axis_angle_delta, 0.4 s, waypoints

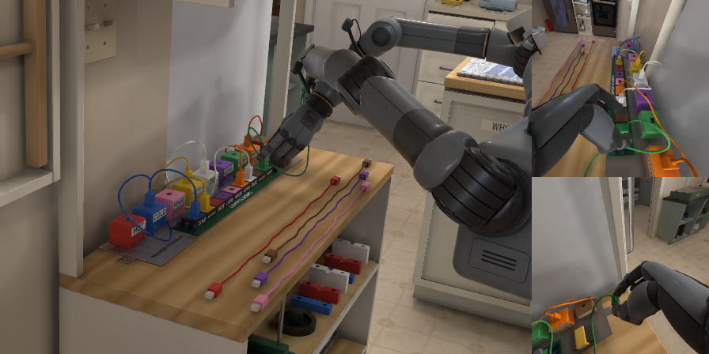R 665 -262 149, 19 61 -77, 83 -52 -20, 2, tips 16 34 123, 25 61 125, 6 45 63, -14 43 57. L 631 -43 63, 63 13 -77, 43 -88 20, 18, tips 17 -22 124, 26 -70 125, 6 -44 75, -13 -41 67. Base. Camera -269 1339 607, 51 -79 -34, -82 -57 8

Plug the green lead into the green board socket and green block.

right position: 0.0 0.9 0.2; rotation: 0.08 0.02 -1.00 1.0; gripper: 0.0; thumb: 0.2 0.8 -0.2; index: -0.1 -0.9 -0.3; middle: 0.0 0.0 0.1; ring: 0.0 0.0 0.0
left position: -8.8 8.3 3.7; rotation: 0.45 0.71 -0.54 11.1; gripper: 1.8; thumb: 0.0 0.0 0.0; index: 0.0 0.0 0.0; middle: 0.0 0.0 0.0; ring: 0.0 0.0 0.0
base: 0.0 0.0 0.0
